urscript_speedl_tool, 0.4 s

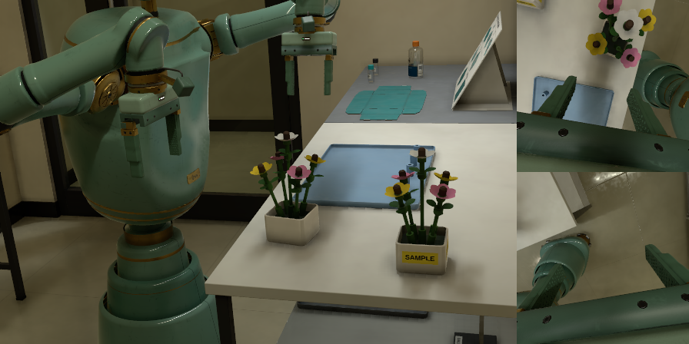R -203 374 1184, 0 100 0, -42 0 -91, 110. L 81 357 1543, -8 97 -22, -95 0 32, 70. Base. Camera 1457, -3 33 94, 100 8 0

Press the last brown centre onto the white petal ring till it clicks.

halt
